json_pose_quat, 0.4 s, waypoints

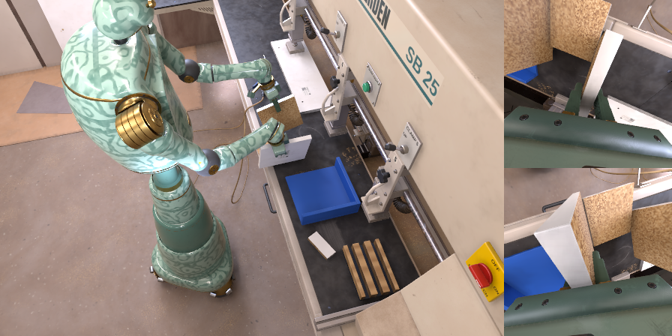R 479 -33 1056, 23 25 -94, 0 97 25, 18. L 525 182 1076, 28 -21 -94, -6 97 -24, 22. Base. Camera 177 -1011 2379, 10 57 -82, 97 -23 -4
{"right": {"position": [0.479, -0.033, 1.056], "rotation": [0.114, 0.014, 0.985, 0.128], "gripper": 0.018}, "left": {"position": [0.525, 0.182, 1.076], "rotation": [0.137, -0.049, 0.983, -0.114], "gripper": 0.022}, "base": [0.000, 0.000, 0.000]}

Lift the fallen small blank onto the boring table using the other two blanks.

{"right": {"position": [0.480, -0.027, 1.046], "rotation": [0.116, 0.020, 0.981, 0.155], "gripper": 0.000}, "left": {"position": [0.525, 0.176, 1.065], "rotation": [0.137, -0.061, 0.978, -0.143], "gripper": 0.000}}
